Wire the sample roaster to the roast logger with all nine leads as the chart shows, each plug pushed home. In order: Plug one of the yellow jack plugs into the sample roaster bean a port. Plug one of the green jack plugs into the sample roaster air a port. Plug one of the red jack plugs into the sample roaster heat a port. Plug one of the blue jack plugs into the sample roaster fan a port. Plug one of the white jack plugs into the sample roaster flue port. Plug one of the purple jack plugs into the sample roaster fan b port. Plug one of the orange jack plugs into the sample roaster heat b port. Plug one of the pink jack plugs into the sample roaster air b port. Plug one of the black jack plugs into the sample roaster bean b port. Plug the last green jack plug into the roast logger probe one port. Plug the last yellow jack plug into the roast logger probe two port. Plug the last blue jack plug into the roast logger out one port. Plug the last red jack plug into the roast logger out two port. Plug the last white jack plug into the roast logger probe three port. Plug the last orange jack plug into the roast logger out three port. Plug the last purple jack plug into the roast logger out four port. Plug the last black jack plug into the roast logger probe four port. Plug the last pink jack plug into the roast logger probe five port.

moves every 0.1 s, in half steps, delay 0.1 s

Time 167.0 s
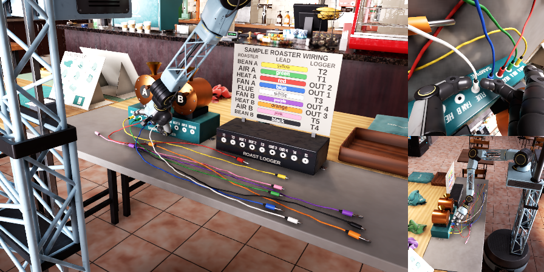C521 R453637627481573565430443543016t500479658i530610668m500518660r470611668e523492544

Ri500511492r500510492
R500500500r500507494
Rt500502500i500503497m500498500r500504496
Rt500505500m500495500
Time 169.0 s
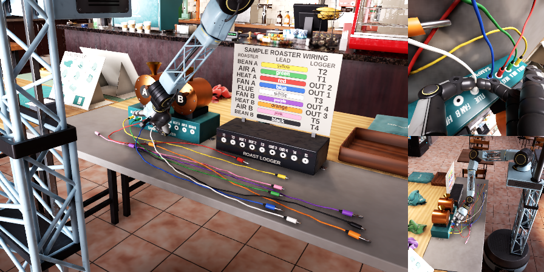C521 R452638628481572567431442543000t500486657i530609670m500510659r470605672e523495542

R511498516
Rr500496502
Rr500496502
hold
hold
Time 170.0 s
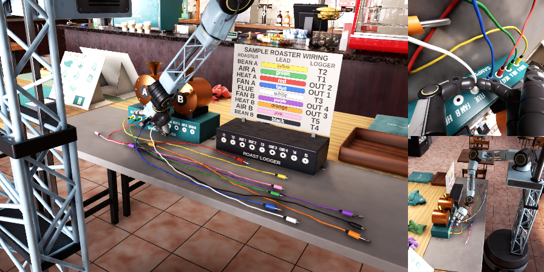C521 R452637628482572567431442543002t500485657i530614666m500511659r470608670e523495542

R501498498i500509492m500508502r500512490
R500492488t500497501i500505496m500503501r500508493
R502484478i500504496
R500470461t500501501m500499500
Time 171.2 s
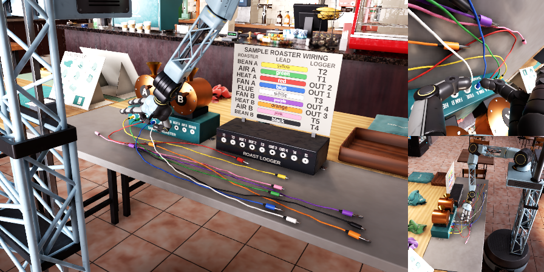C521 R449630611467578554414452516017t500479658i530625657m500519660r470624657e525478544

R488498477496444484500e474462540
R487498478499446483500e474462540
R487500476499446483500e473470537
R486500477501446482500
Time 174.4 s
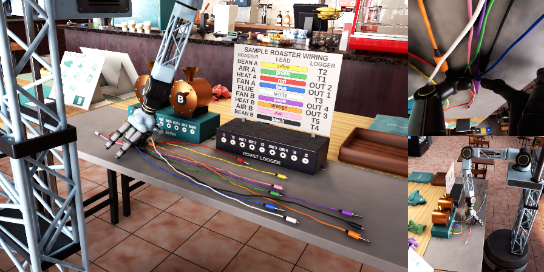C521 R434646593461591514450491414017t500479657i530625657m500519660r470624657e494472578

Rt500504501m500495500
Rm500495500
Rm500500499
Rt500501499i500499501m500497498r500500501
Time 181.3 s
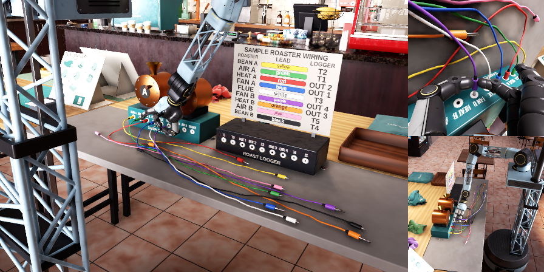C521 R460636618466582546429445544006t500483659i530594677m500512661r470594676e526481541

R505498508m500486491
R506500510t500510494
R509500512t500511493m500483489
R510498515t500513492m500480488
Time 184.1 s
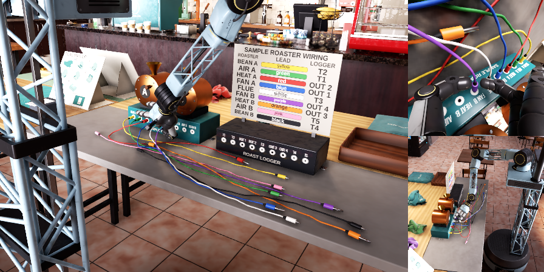C521 R459637619482572567431442543015t500480658i530620661m500518660r470625656e528494532

Rt500504500m500495500
R500500500t500501500m500495500
Rt500498500m500495500
Rt500500499m500499500
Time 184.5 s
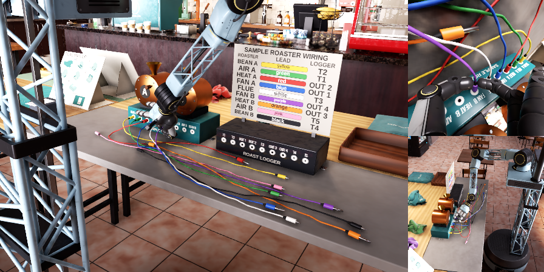C521 R459637619482572567431442543006t500483658i530621661m500512660r470625657e528495532

Rt500506496i500502498m500492494r500498502
Rt500511494i500497502m500486490r500493506
Rt500508496i500493505m500489493r500491508
R502498501t500509496i500493505m500487493r500491507
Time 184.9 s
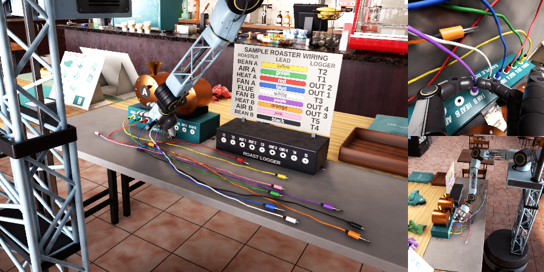C521 R459637619482572567431442543003t500484657i530616664m500510659r470621660e528495532

R506498506i500496503r500492506
R509498512i500499500r500492506
R514498520t500510495i500501499m500484491r500492505
R518498525t500512494m500482489r500493504
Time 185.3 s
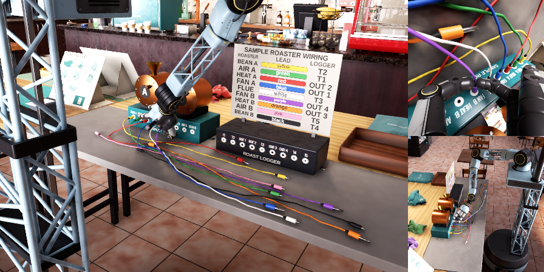C521 R459637620481572567431442543002t500485657i530606672m500510659r470611668e528495532

R521498527t500514493i500503498m500479487r500497502
R519498527t500515491m500477484r500494503
R514496520t500517490m500474482
Rt500517489m500473481r500496502
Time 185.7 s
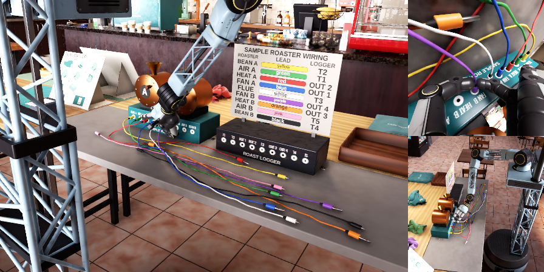C521 R461638623481572567431442543001t500486657i530604673m500510659r470604672e528494533

Rr500496502
Rr500496502
hold
hold
R509496508t500515491i500505496m500476484r500501499
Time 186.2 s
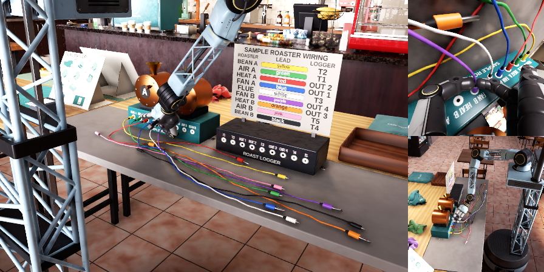C521 R461638623481572567431442543000t500486657i530604673m500510659r470598675e528494533

R503496502t500507495m500488492r500512493
R504496500t500497500i500514490m500504499r500517490
R504496500t500493501i500522483m500509501r500516490
R504496500t500492501i500520485m500510501r500516489
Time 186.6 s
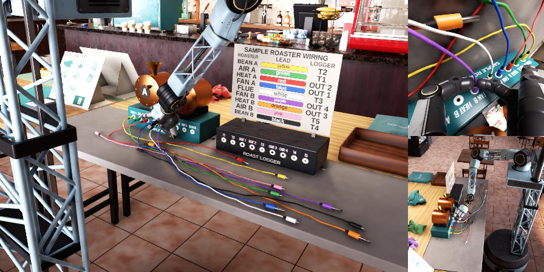C521 R461637622482572567431442543004t500485657i530609669m500512659r470610668e528494533

R501496498t500493501i500510491m500509501r500513490
R499492490t500497500i500503497m500503500
R499482478
R501470459t500501500i500501499m500498500r500501499
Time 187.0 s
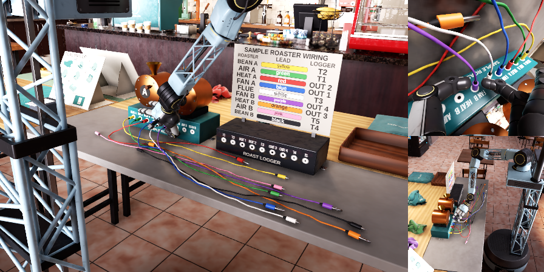C521 R461636621482572567431442543020t500478658i530624657m500521660r470624657e528493533

R500462446498496499500
R496472451496484495500m500499500
R495488469493468491500e504458505
R496502479493456489500e498460515
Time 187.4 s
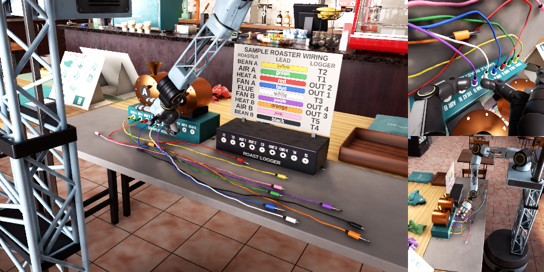C521 R461630612479573565427444539017t500479658i530624657m500519660r470625657e531486530

R499500483492450486500e492458525
R499498483493448484500
R496500484493448484500
R498500485494450483500
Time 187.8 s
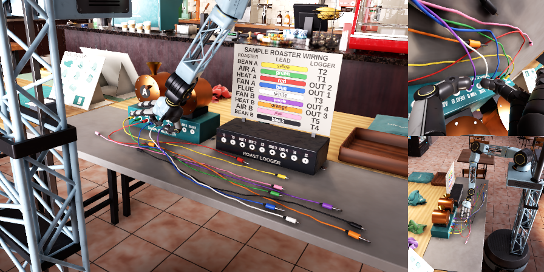C521 R460630608467578552412454513017t500479658i530624657m500519660r470625657e530477534

R497500486497450482500
R496500488499448483500
R497500486499448483500
R499500486500448484500
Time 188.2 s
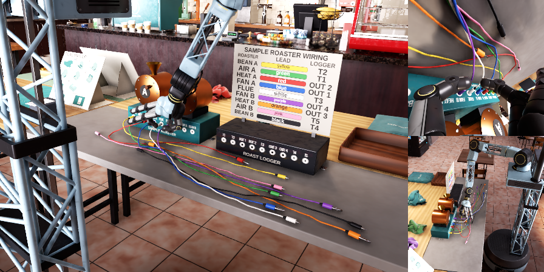C521 R459630605461583540408463486017t500479658i530624657m500519660r470625657e528471540

R497500486501450482500
R495500485503450483500
R495498485506450482500
R494500483506450485500
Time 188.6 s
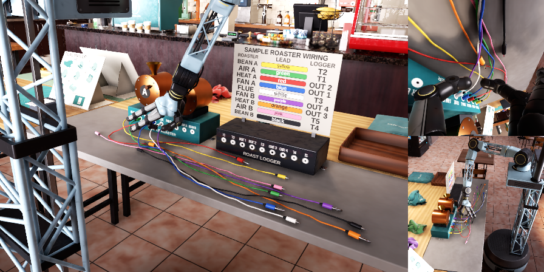C521 R459631601459588526417476449017t500479658i530624657m500519660r470625657e525468544

R495500481508450486500
R495500481508454486500
R495500481509458489500
R495500485507468492500
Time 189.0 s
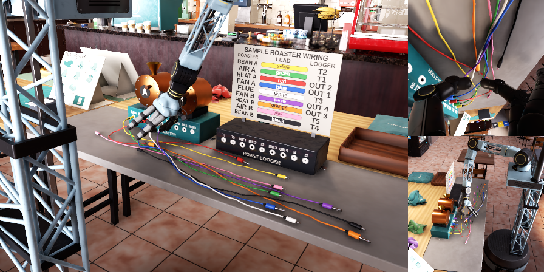C521 R458631597461590518437488423017t500479658i530624657m500519660r470625657e524466546

R497500486503478495500e496494511
R500498493502490497500
R498500499501496498500
hold
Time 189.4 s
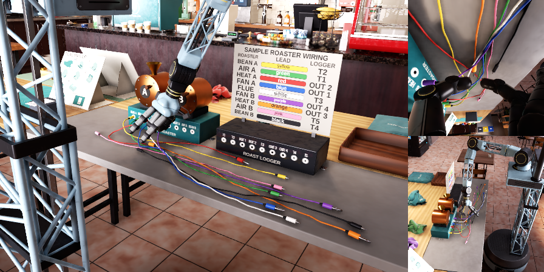C521 R457630595461591515448492415017t500479658i530624657m500519660r470625657e523464548

hold
hold
hold
hold
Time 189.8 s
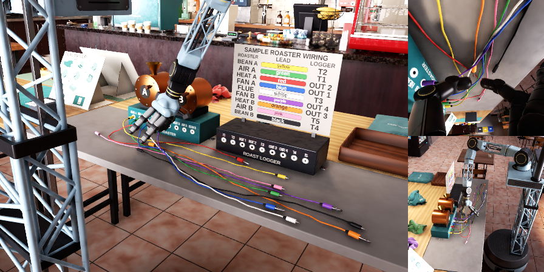C521 R457631595462591515448492415017t500479658i530624657m500519660r470625657e522465548

hold
R490504506
R476510509
R460516516
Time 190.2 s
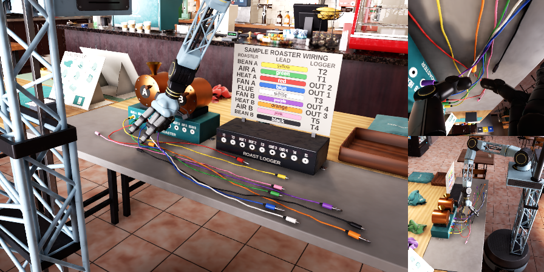C521 R456631596461591515448492415017t500479658i530624657m500519660r470625657e522465549

R454520519500502500500
R450522521
R453526521
R464536518
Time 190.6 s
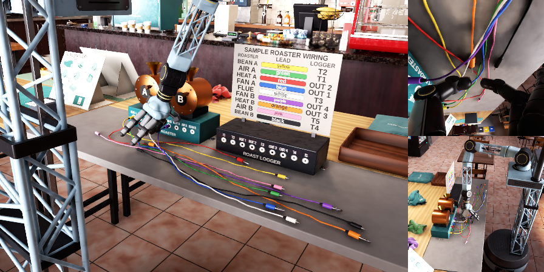C521 R447635599461591515447492415017t500479658i530624657m500519660r470625657e513466561

R481548512
R505546503
R525534497500502500500
R538520488
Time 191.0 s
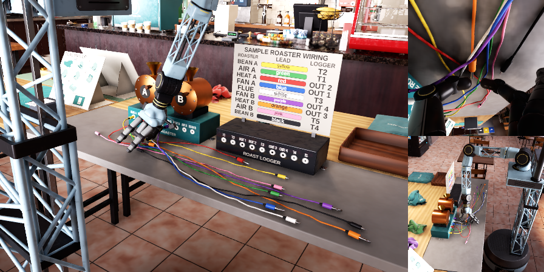C521 R444644601462591515447491415017t500479658i530624657m500519660r470625657e508473566

R539510481
R533504485
R523502488
hold
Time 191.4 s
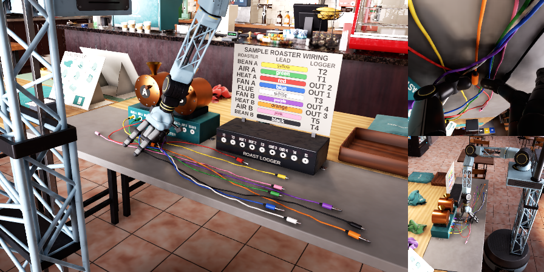C521 R451646598462591515447492416017t500479658i530624657m500519660r470625657e515478557

R504500498
hold
Rt500501500m500498500
Rt500504500m500495500
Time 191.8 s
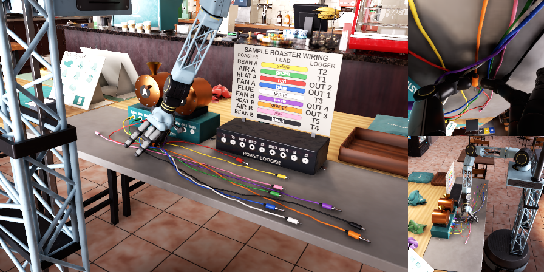C521 R452646598462591515447492416017t500479658i530624657m500519660r470625657e516478555

hold
Rt500504500m500495500
Rt500504500m500495500
Rt500504500m500495500
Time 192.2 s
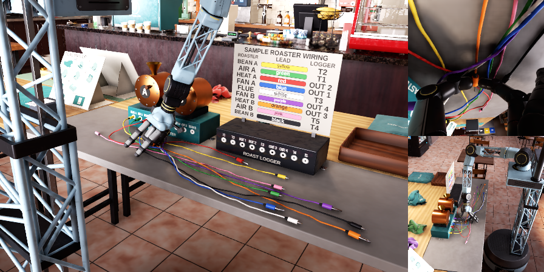C521 R452646598462591515447492416009t500482658i530624657m500514660r470625657e517478555

Rt500499500m500499500
Rt500504497i500497503m500492495r500497502
Rt500509495i500494505m500486492r500494505
Rt500512493i500493506m500482489r500493506
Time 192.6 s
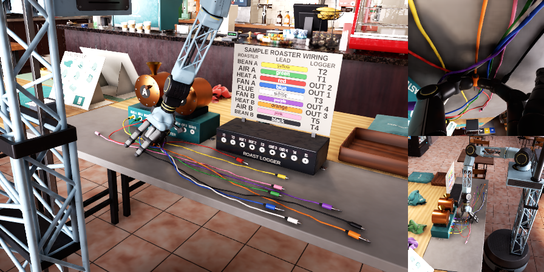C521 R452646598462591515447492416007t500482658i530623658m500512660r470623659e517478555

Ri500492506r500492506
Ri500492506r500492506
Ri500492506r500492506
Ri500492505r500492505
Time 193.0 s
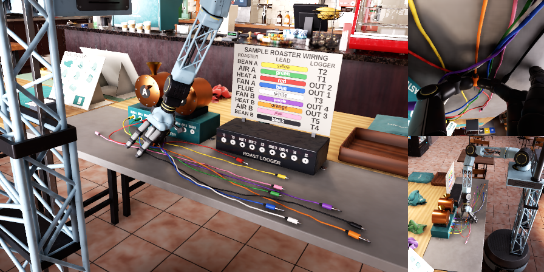C521 R452646598462591515447492416006t500483659i530614665m500512660r470614666e517478555

Ri500492505r500492505
Ri500492505m500482489r500492505
Ri500492505r500492505
Ri500492505r500492504
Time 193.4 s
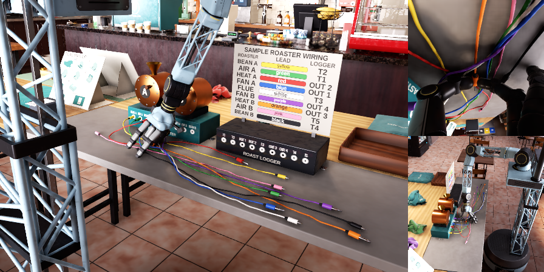C521 R452646598461591514447491416006t500483659i530611667m500512660r470604672e517478554

hold
hold
Ri500492505r500497501
hold
hold
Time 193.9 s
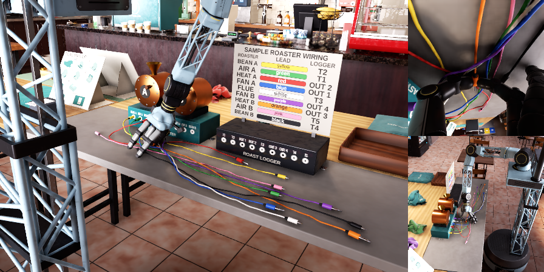C521 R452646598461591514447490416006t500483659i530610668m500512660r470596676e518479554

R501488503t500514492i500492505m500480487
R501472503t500516491m500477485
R501446503t500516490i500492505
R500432500502502501500i500493504m500476484
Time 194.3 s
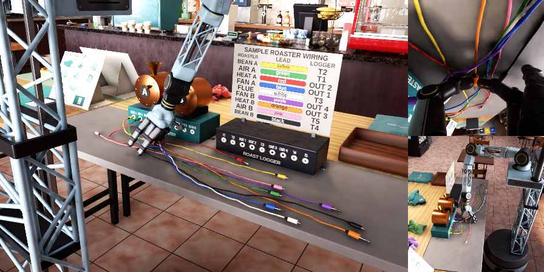C521 R452643598461591515447491416006t500483659i530604672m500512661r470595676e517476555

R506444501498516503500t500516490m500475484
R512472500491532507500
R515488502488546509500
R517490503488552512500
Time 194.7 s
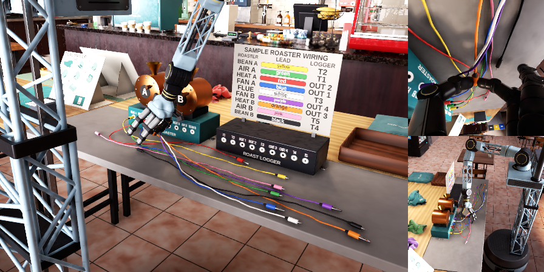C521 R453633598462591518435487425006t500483659i530597676m500512661r470595676e517465555

R515490502489554514500
R513494501491554515500
R514494504491554515500
R511494504494554515500
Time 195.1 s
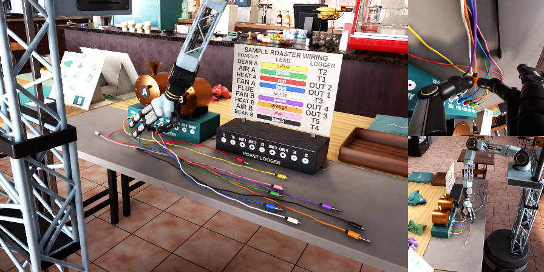C521 R456631599461589526414475455006t500483659i530597676m500512661r470595676e520464552

R512494503495554516500
R512496503497554517500e528516461
R514498504499552518500e531522456
R514500504499552518500e526524460
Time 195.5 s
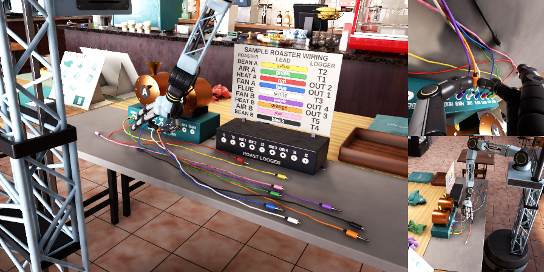C521 R459630600463586537407464492006t500483659i530597676m500512661r470595676e523465547

R511502504501554517500e525530459
R510502506504554516500e526540453
R512506507504554516500e523546453
R511514509507552516500e519558456
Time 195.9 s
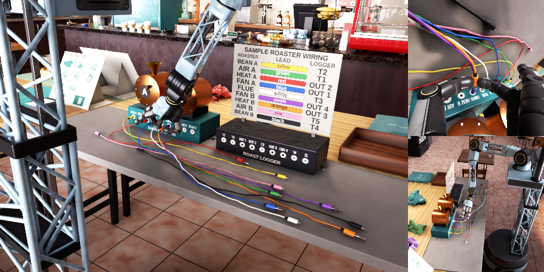C521 R462630602470581550415453525006t500483660i530597676m500512661r470595676e528471539

R511518516506544513500e514558462
R512522519507532509500e507556472
R516518524504518505500e501538487
R514514523e499518497
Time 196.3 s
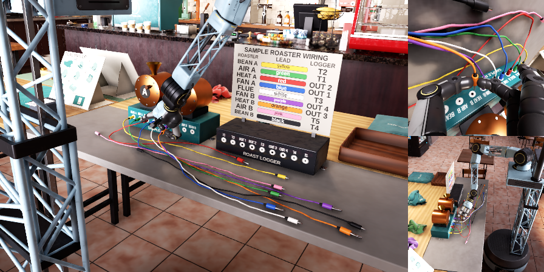C521 R464634605479577560429445545006t500483660i530597676m500512661r470595676e531481531

R510506515e497510501
Re499502502
R500500500
hold
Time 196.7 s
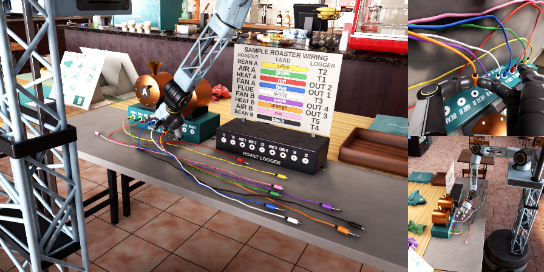C521 R466635608479577561430445546006t500483660i530597676m500512661r470595676e531484531

hold
hold
R506498510
R509496520497500501500
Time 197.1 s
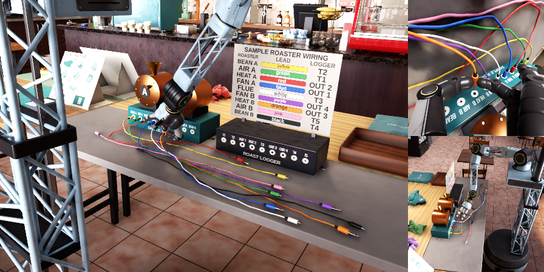C521 R466635608479577561430445546006t500483660i530597676m500512661r470595676e531484531

R512496523
R508498519497502501500e497500505
R506500513e500502500
R508500510e499500502
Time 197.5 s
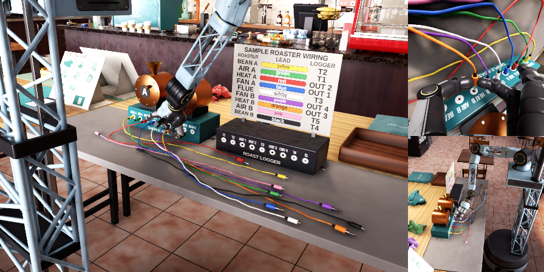C521 R468635612479578560431445547006t500483660i530597676m500512661r470595676e530482533

R509500512
R507500511
R505500508
hold
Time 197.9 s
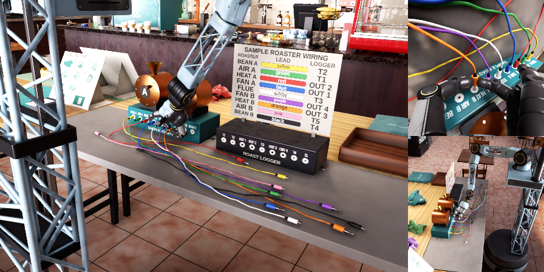C521 R469635614479578559431445547006t500483660i530597676m500512661r470595676e530482533

hold
hold
hold
Rt500519486m500472480
R501500503t500520486m500472479
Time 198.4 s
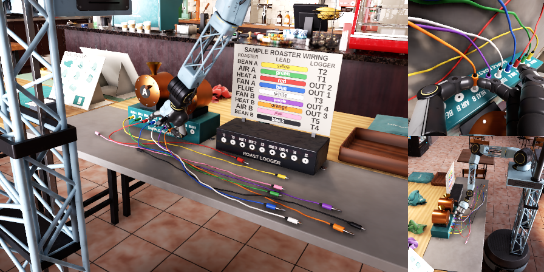C521 R470635614479578559431445547006t500483660i530597676m500512661r470595676e530482533

R503500507m500471479
R506498510
R507498511
R508498514
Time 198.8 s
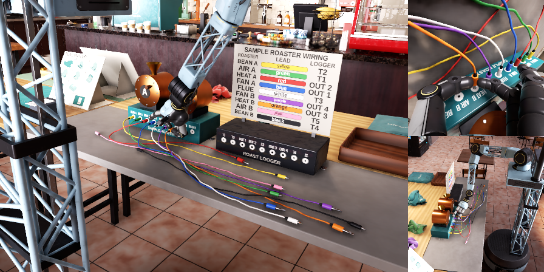C521 R470635615479578559431445547006t500483660i530597676m500512661r470595676e530482534

R508498514
R508500514
hold
hold
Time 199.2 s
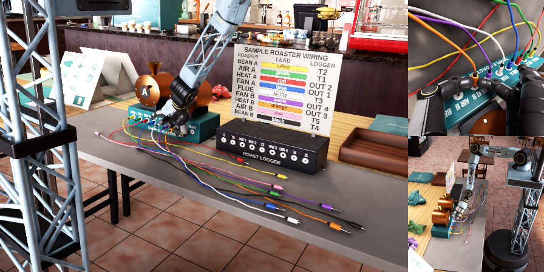C521 R471635617479578559431445547006t500483660i530597676m500512661r470595676e529482534

hold
R502498504t500516490m500477485
R500498500t500506497m500492496
Rt500499500m500500501
Rm500501500
